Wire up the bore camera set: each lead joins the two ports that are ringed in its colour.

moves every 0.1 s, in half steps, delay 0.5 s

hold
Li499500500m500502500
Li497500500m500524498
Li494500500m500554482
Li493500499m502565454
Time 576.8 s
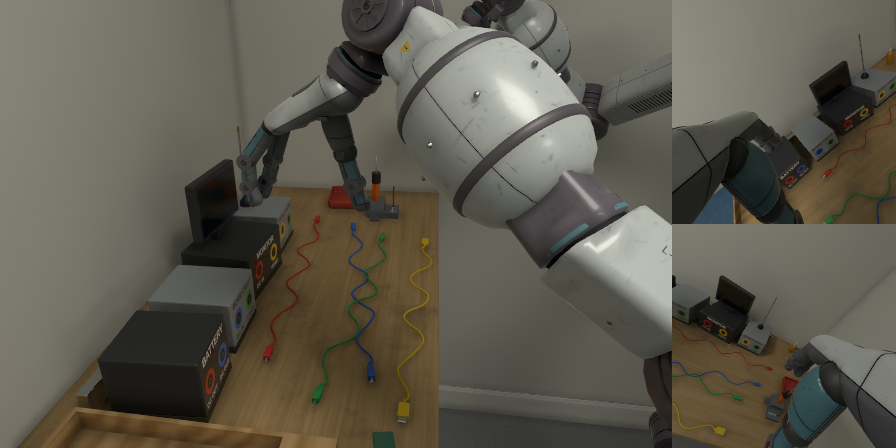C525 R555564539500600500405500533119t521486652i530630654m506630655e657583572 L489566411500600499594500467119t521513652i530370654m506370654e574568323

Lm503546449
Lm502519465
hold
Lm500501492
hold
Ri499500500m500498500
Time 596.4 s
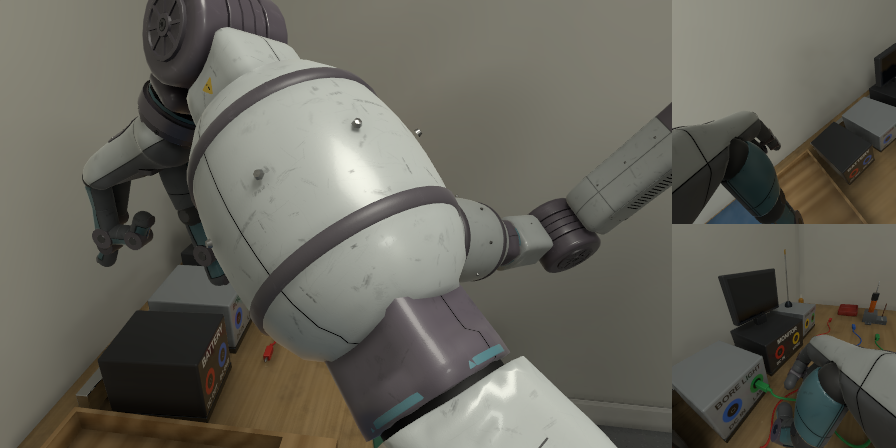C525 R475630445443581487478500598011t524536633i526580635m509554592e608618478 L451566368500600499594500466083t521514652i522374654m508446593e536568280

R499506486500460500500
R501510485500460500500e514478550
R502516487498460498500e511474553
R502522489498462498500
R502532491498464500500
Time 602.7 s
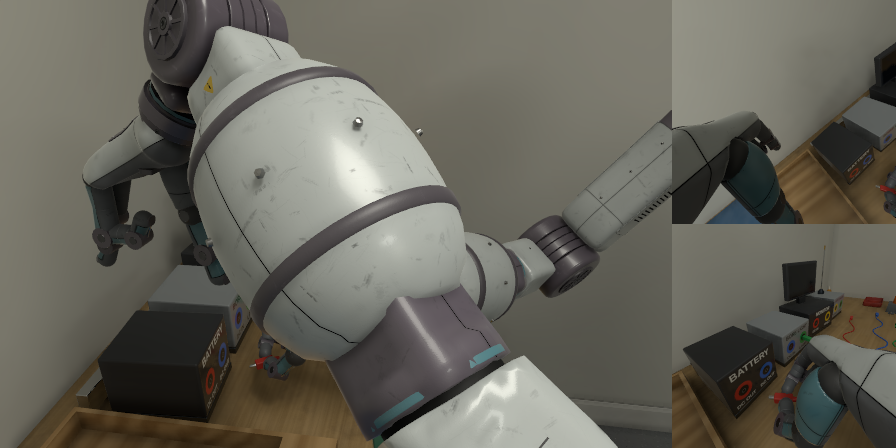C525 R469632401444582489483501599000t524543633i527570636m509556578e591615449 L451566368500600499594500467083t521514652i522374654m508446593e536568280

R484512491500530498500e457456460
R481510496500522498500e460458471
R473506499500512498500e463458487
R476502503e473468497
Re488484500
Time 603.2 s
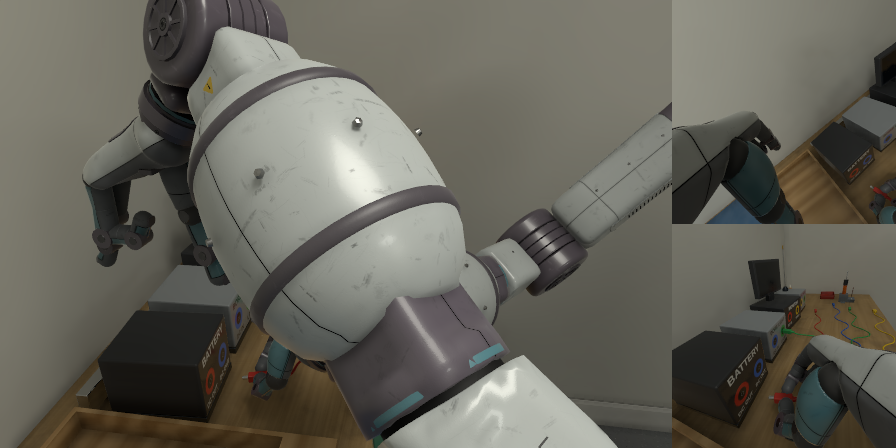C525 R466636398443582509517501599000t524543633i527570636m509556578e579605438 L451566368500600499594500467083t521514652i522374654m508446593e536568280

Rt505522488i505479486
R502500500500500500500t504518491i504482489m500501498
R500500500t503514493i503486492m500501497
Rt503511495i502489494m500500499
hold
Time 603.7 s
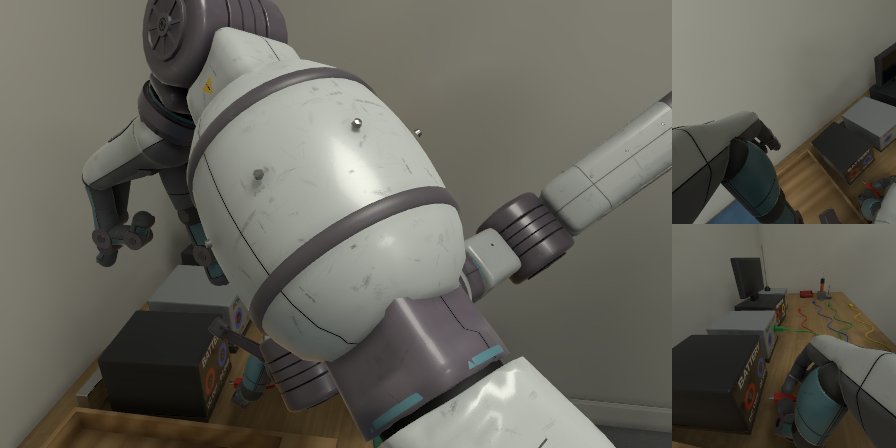C525 R461637398445582515527501596000t524543633i527570636m509556578e572596434 L451566368500600499594500466083t521514652i522374654m508446593e536568280

Rm500499502
R490500502e490488502
R476500503e478472500
R470498504500502502500i502489493e473464499
R475500505t503514493i503486492e477470498
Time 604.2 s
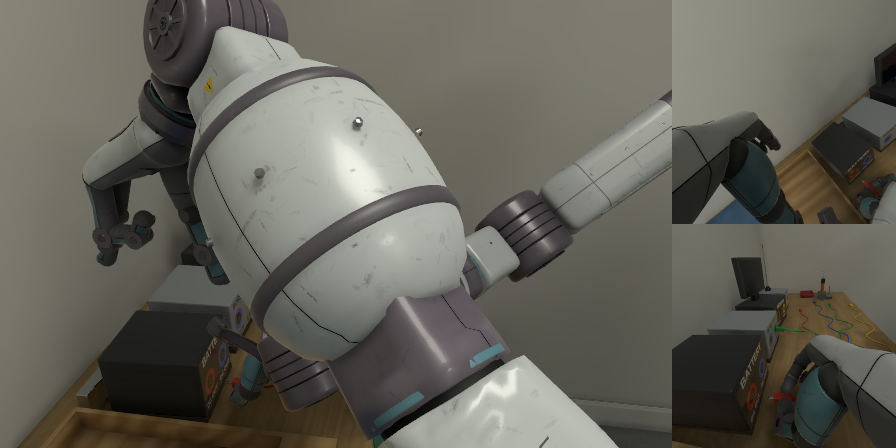C525 R461638398445582515527501596000t524543633i527570636m509556577e572596434 L451566368500600499594500466083t521514652i522374654m508446593e536568280

R480500504t503516492i503485491e484478499
R484498503t502512494i502489493e486480501
R490498502t501511495e490486500
R494500501t502512494i500488493
Rt503515492i503485491
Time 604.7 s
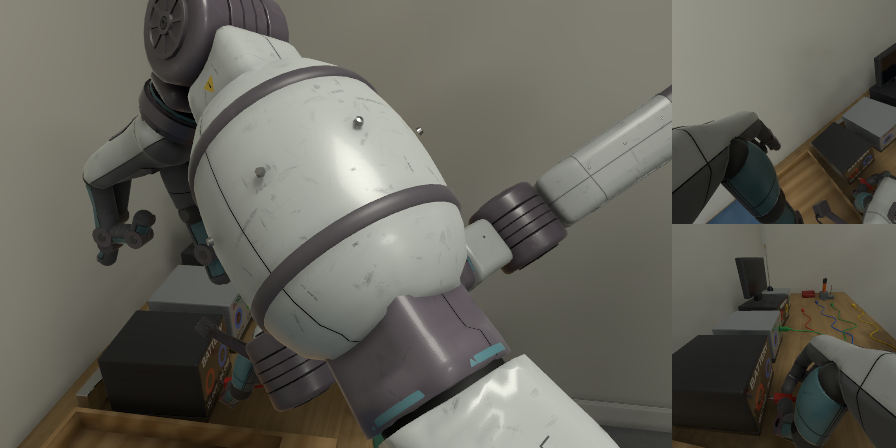C525 R457637399445582516528501596000t524543633i527570636m509556578e567590434 L451566368500600499594500467083t521514652i522374654m508446593e536568280

Rt504518491i504483490
Rt504520489i504481488
Rt505523488i505479486
Rt504524487i505478485
hold
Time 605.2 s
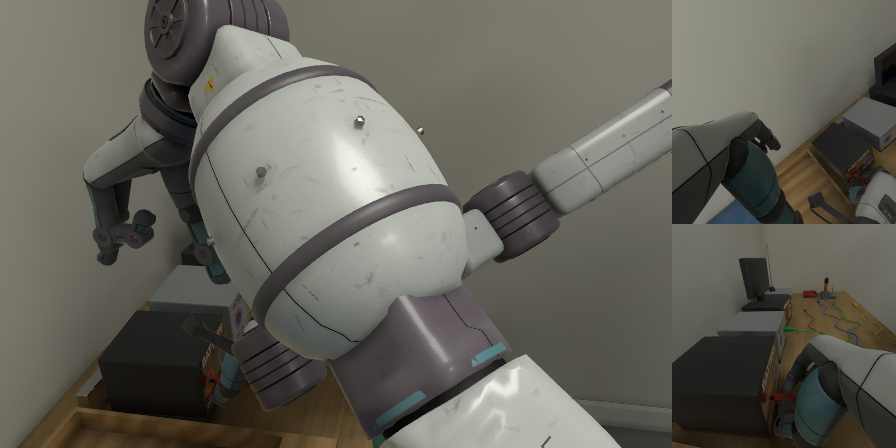C525 R454637399445582515528501596000t524543633i527570636m509556578e565588433 L451566368500600499594500466083t521514652i522374654m508446593e536568280

hold
Rt505521488i505479487
R496502501t505524487i505478485e495490503
R490502502e488482500
R480502504e485476495
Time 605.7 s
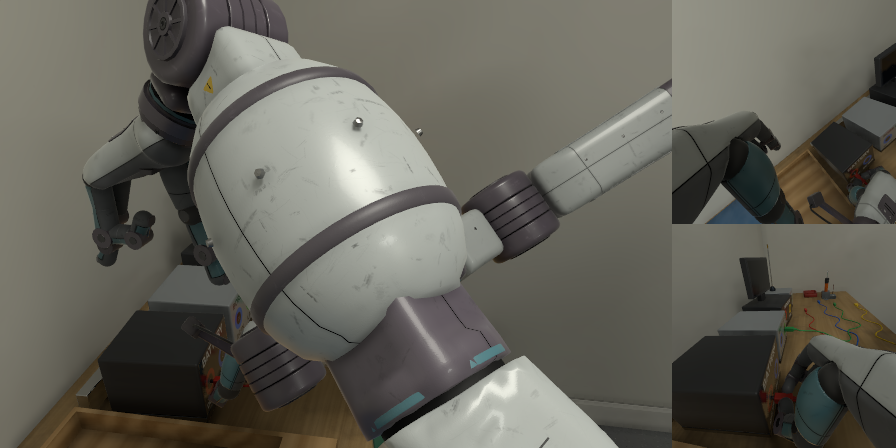C525 R454637399445582515528501596000t524543633i527570636m509556578e565588433 L451566368500600499594500466083t521514652i522374654m508446593e536568280

R478502504e488480492
hold
hold
hold
R498502500
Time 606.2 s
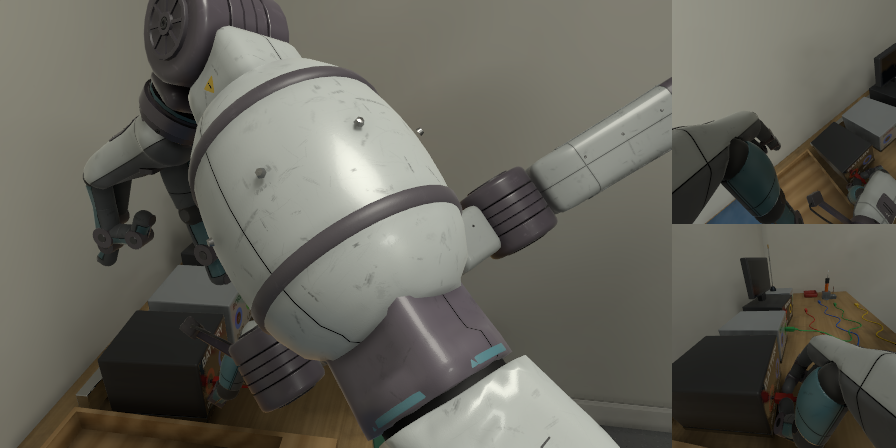C525 R452638399444582515528501596000t522543633i527570636m509556578e563585434 L452566368500600499594500466083t521514652i522374654m508446593e536568280

hold
hold
hold
R500500500
hold
hold
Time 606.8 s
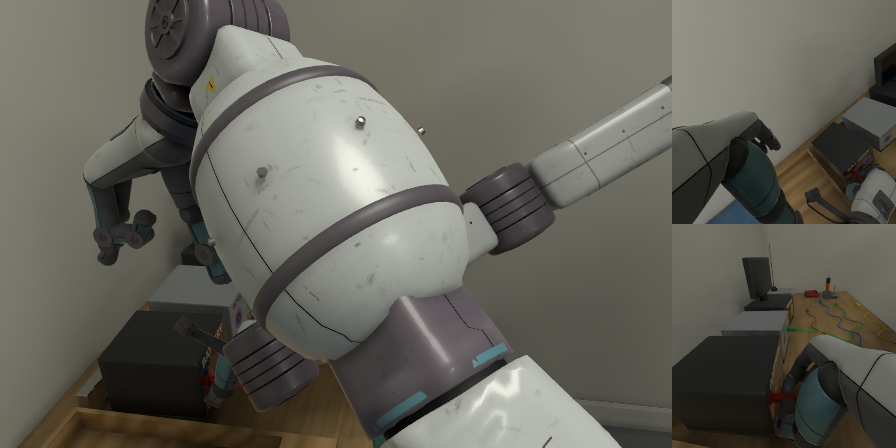C525 R452637399445582515528501596000t522543633i527570636m509556578e563584433 L451566368500600499594500466083t521514652i522374654m508446593e536568280

hold
Rt507521488i505479486
Rt503510496i502490495
Rt499500500i500500501
Rt500499500i500501500
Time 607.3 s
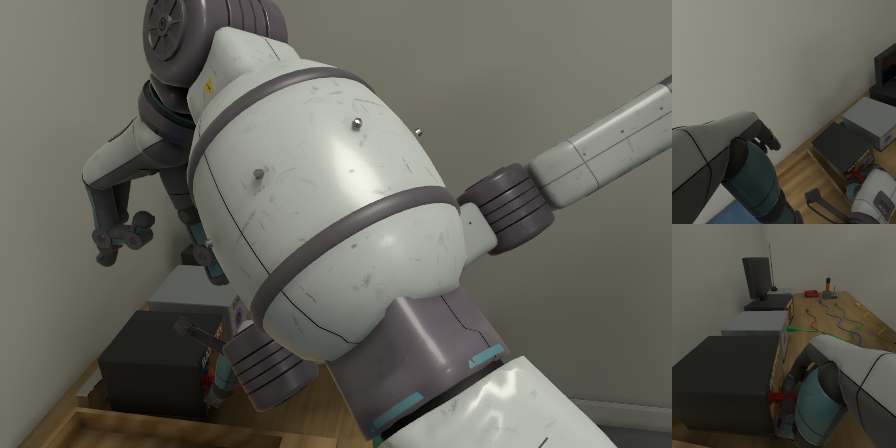C525 R452637399445582515528501596000t522543633i527570636m509556578e563584434 L451566368500600499594500466083t521514652i522374654m508446593e536568280

hold
Rt500499500i500501499
Rt500498500i500502500
Rt500494500i499507499m500499502
Rt502491500i499510499m500499507
Rt502495500i499507499m500501508
Rt502499500i500502500m500500508
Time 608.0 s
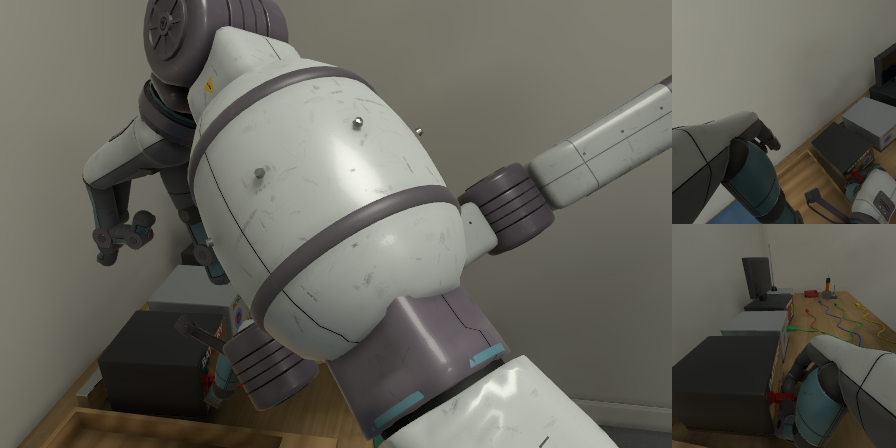C525 R452637399445582515528501596002t522541633i527572636m509556578e563584433 L451566368500600499594500466083t521514652i522374654m508446593e536568280

R498502500t501502500m500500507
Rm500499506e495492503
R508490500500498500500t500501500
R525472501500496500500
R544468503500486498500
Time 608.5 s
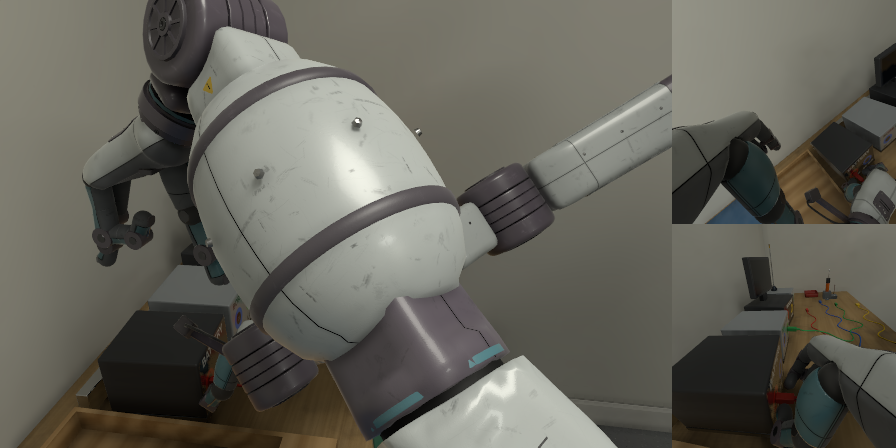C525 R452637399445582515528501596013t524535633i526581635m509555587e563584433 L451566368500600499594500466083t521514652i522374654m508446593e536568280

R555474509500474498500e521526596
R560484514498466498500e529526612
R561488518498462498500e534520616
R557492521500460498500e537514611
R551494522500460498500e538508609
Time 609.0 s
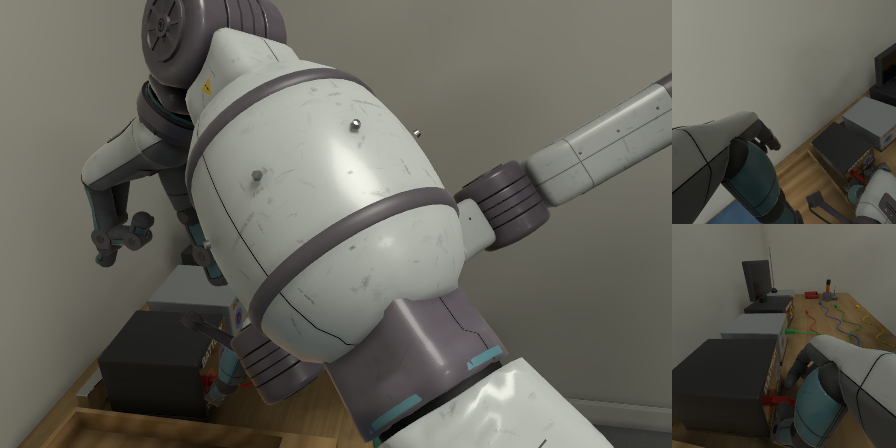C525 R458633399444582511521501598011t524536633i526580635m509554593e564586441 L451566368500600500594500466083t521514652i522374654m508446593e536568280

R548496525498460498500e538502607
R544498528498460498500e540496606
R543498530500458498500e543490603
R541498530500458498500e547486601
R541500530498458498500e549482598
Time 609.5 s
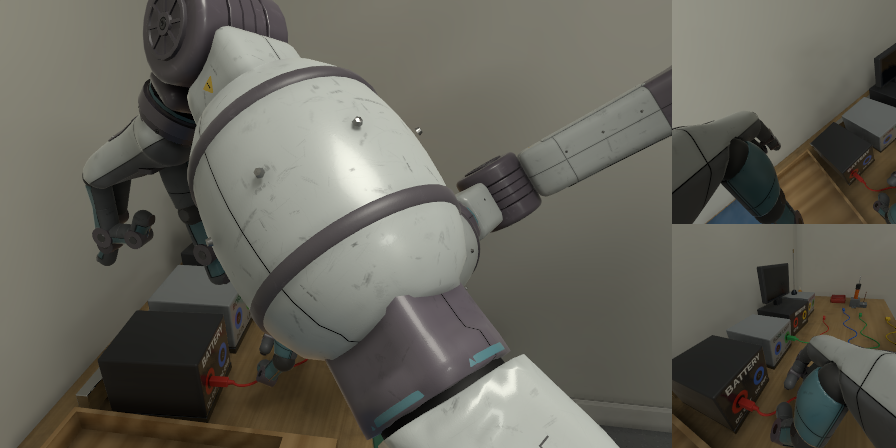C525 R473630403444583492487502599011t524536633i526580635m509554593e572590469 L451566368500600499594500466083t521514652i522374654m508446593e536568280

R539500531498460498500e550478596
R537498533498460500500e552472594
R535500532498458500500e553468589
R535502532498458498500e556466585
R537502531498458498500e555464579
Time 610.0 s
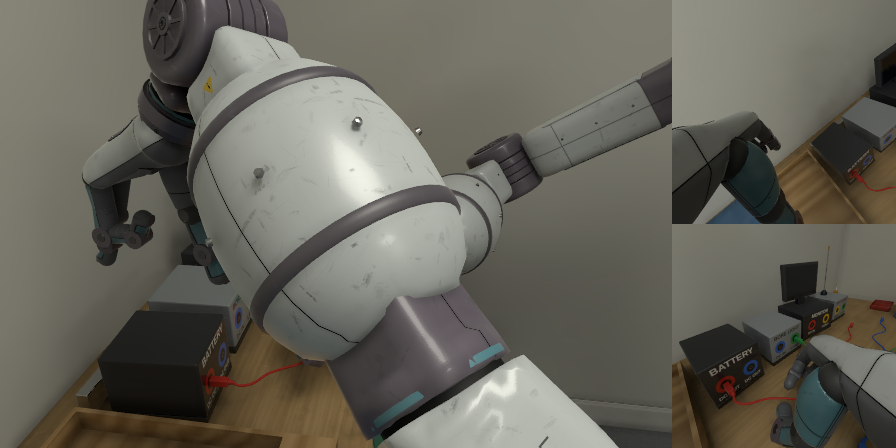C525 R483630409451583474456502590011t524536633i526580635m509554593e583588495 L451566368500600499594500466083t521514652i522374654m508446593e536568280

R535502532498460498500e554460575
R535506530498458498500e551460569
R533506530498458498500e550456563
R533508530498458498500e544454558
R530512527498460498500e539452549
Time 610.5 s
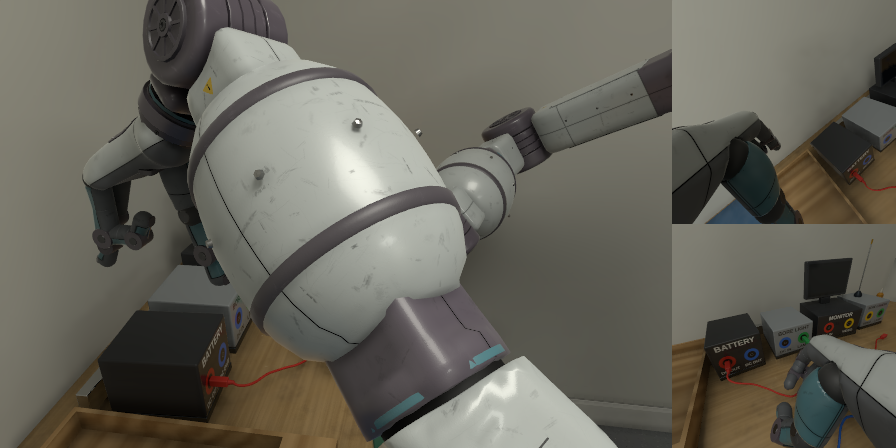C525 R495630417465583456425503566011t524536633i526580635m509554593e596580517 L451566368500600499594500466083t521514652i522374654m508446593e536568280

R529520525498460498500e529454541
R525524522498460498500e519454533
R522532518498462498500e507458525
R515528513498470498500e499464515
R510520510498480500500e494470509
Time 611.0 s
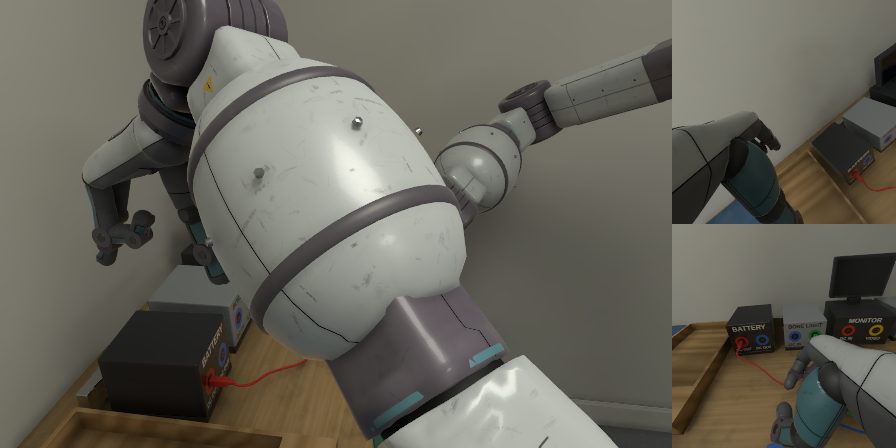C525 R504633423484583446406504535011t524536633i526580635m509554593e608569532 L451566368500600499594499466083t521514652i522374654m508446593e536568280

R505510505500488500500e495480503
hold
hold
hold
R500508480
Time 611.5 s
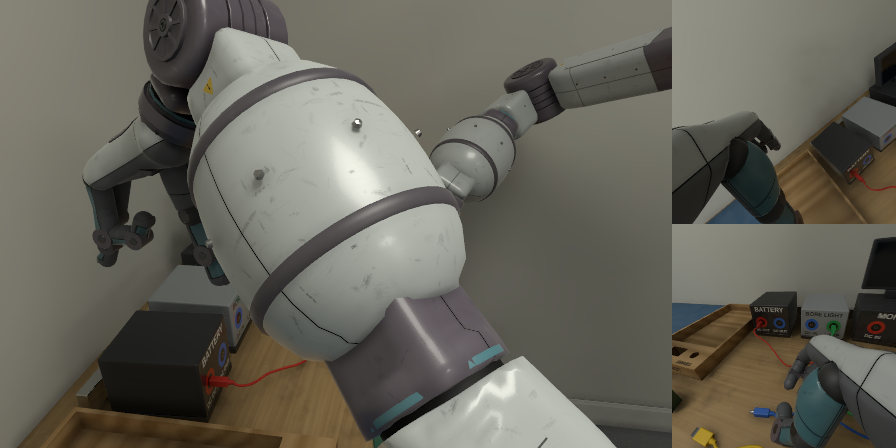C525 R509638426498582443401505510011t524536633i526580635m509554593e610560538 L451566368500600499594500466083t521514652i522374654m508446593e536568280

R500516459
R500524449
R499524457
R500526471500502502500
R501530485e497524486
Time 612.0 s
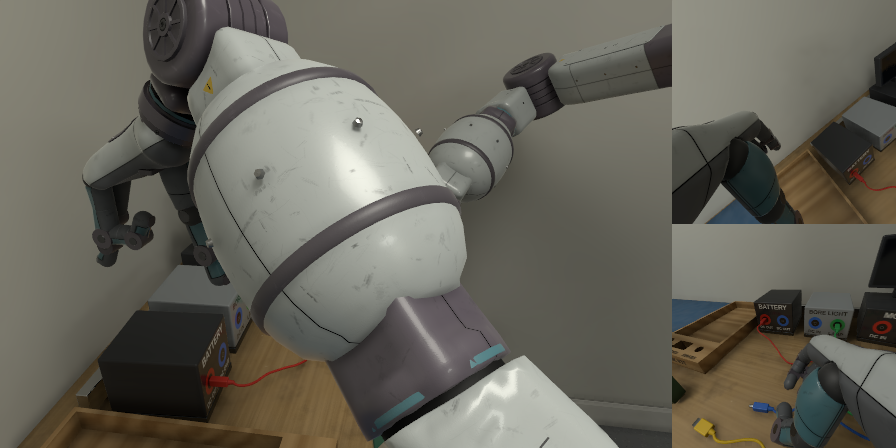C525 R510640424500582443400505508011t524536633i526580635m509554593e609560537 L451566369500600499594500466083t521514652i522374654m508446593e536568280

R501532496e498518490
R500528498
R500520500
hold
hold
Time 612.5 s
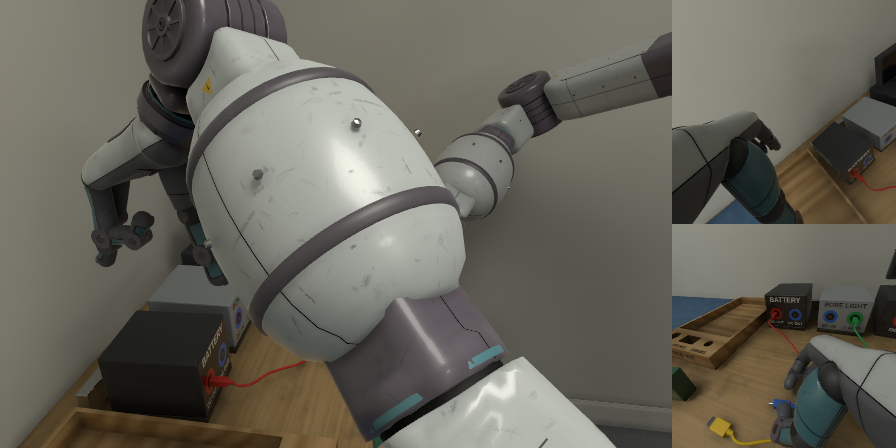C525 R510647416499582443400505509011t524536633i526580635m509554593e606568531 L451566368500600499594500466083t521514652i522374654m508446593e536568280

hold
Rt500501500i500499501
Rt500504500i500496501
hold
Rt500504500i500495500
Rt500503500i500495500
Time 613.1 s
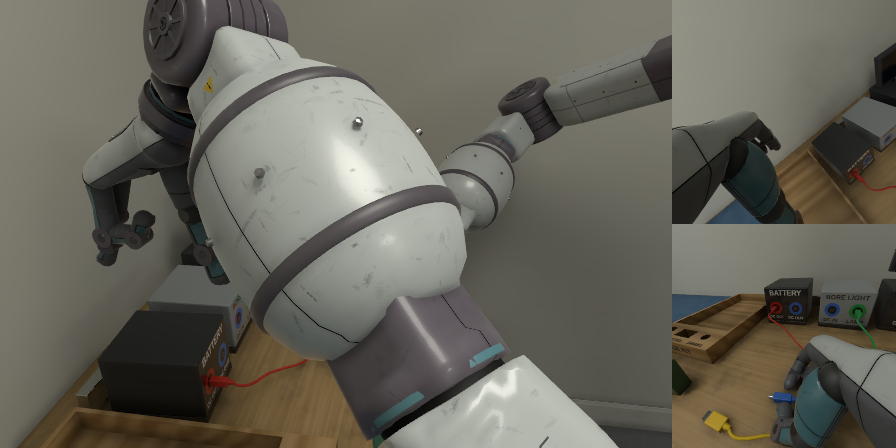C525 R510649416498582443400504509010t524536633i527579635m509554593e606570530 L451566368500600499594500466083t521514652i522374654m508446593e536568280

Ri501495500
Rt500503500i501496500
Rt500499500i500501500
Rt500507496i501493496m500500498
Rt502516492i503485491m500499496
Rt502519490i503482489
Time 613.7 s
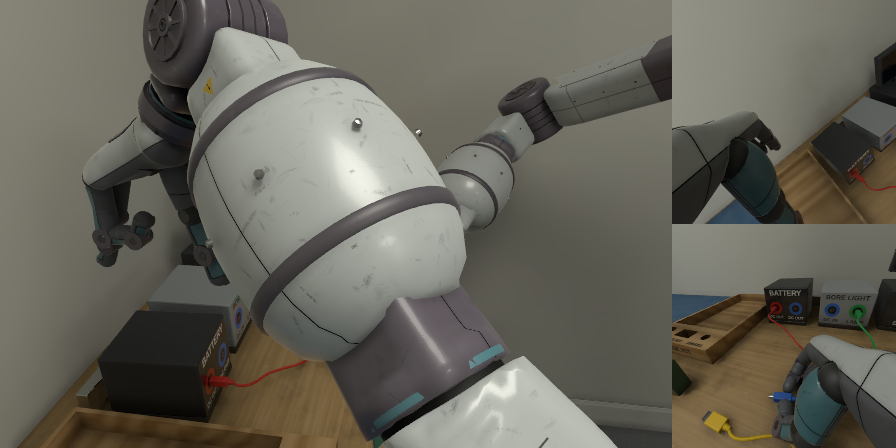C525 R510649416498582443400504509001t525541633i527572635m509554593e606570530 L451566368500600499594500466083t521514652i522374654m508446593e536568280

Rt501514493i501486492m500500496
Rt500511495i498489494m500500496
Rt501509496i499490495m500500496
Rt502511496i502489495m500500496
R500498500t503515493i503486492m500500496
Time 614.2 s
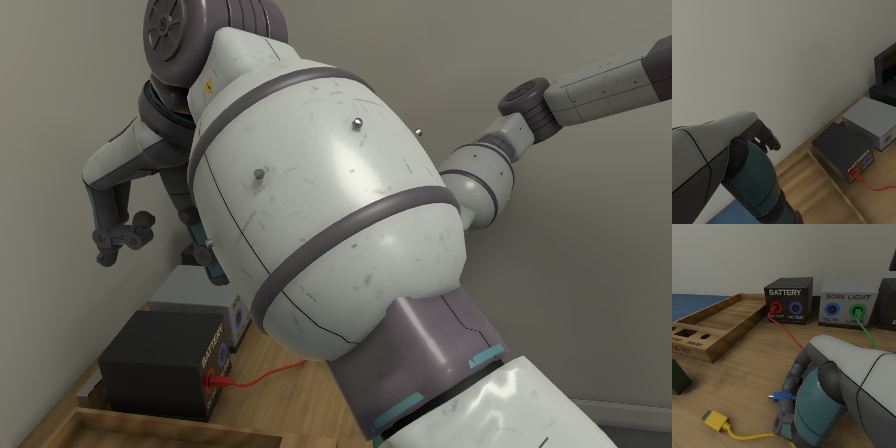C525 R510650416499582443400504509000t525543632i531570634m509554590e606571530 L451566368500600499594500466083t521514652i522374654m508446593e536568280

R500484500500502498500t503517492i503484490m500500496
R500468500500506498500i503484490m500500497
R496462499498514498500t502512495i501487493m500501497
R497468495497524496500t501509496i500490494
R496474493495532497500t502510495i501489494m500502498
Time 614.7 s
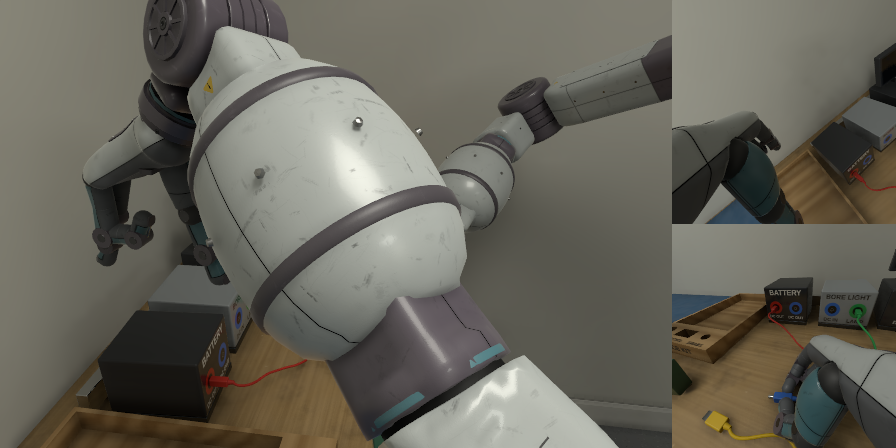C525 R510649416499582443400504509000t524543632i528570635m509554583e606570530 L451566368500600499594500466083t521514652i522374654m508446593e536568280

R493474493495536497500e507536484
R493476493495538497500t502513493i502487492m500501500e500534480
R492476491497540496500t503516492i503485490e495534475
R492480491497540495500t503518491i504482489
R490480492495538497500t503520489i503480487
